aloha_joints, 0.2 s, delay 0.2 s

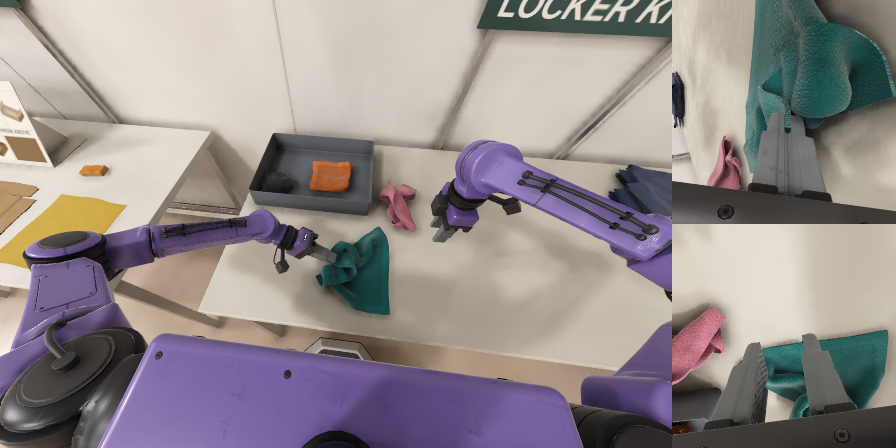R joints 92 60 92 120 -51 -113 5, 434 -207 1009, 0 0 -100, -100 -3 0, 31. L joints 63 59 84 112 -42 -40 20, 392 57 874, -7 -84 -53, 4 53 -85, 3. Torso joints 783. Base. Head 7 57. Camera 119 8 1485, 54 7 -84, 12 -99 0
[1.099, 1.037, 1.466, 1.961, -0.726, -0.693, 0.355, 0.03, 1.598, 1.042, 1.601, 2.086, -0.883, -1.966, 0.092, 0.33, 0.783, 0.000, 0.000, 0.000, 0.121, 0.999]

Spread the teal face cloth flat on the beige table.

[1.096, 1.036, 1.468, 1.959, -0.721, -0.694, 0.351, 0.00, 1.521, 0.910, 1.605, 1.981, -0.982, -1.916, -0.115, 0.33, 0.783, 0.000, 0.000, 0.000, 0.120, 0.999]
